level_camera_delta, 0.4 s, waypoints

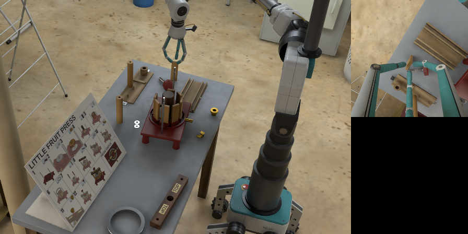R 87 1255 1846, 2 100 7, -26 7 -96, 24, tips 0 -18 199, 16 9 199, -16 9 199. Base. Camera 1378, 5 66 75, 100 -7 0

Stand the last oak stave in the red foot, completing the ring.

R499517499500499500487t500507500i494497500m506496500 B500500500
